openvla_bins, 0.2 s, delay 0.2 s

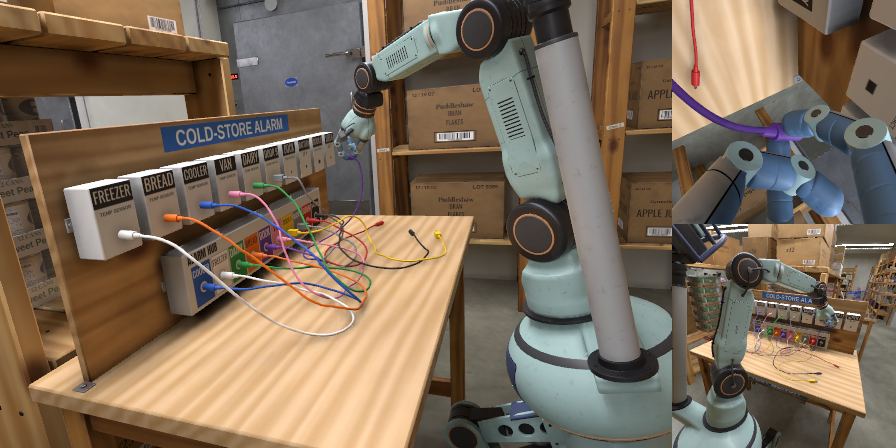R 41 -193 1263, -21 67 71, -45 -71 54, 17, tips 0 28 101, 10 1 142, -12 2 143. Base. Camera 371, -8 -96 -26

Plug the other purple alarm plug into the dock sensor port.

115 130 103 127 103 120 4 128 128 128 128 128 128 128 128 128 128 128 128
